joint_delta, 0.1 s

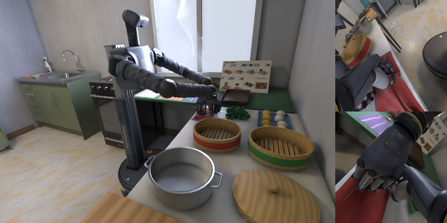R joints 71 12 -94 69 96 -43 -35, 546 80 15, 0 0 -100, 12 99 0, 14, tips 16 37 121, 21 63 124, 4 69 124, -12 67 122, -28 69 110. L joints 48 39 -66 95 88 -64 -54, 460 92 13, 0 0 -100, 12 99 0, 10, tips 17 -40 120, 21 -63 123, 4 -68 124, -13 -68 122, -27 -69 109. Torso joints 681. Base. Camera 708 -1027 521, -38 84 -39, 92 38 -8

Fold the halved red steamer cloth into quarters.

R498499501497501500497504t499495502i500500500m500498501r500496500l500496500 L499499499496499500498504t499506502i500499501m500502501r500504500l500504500 B500500500
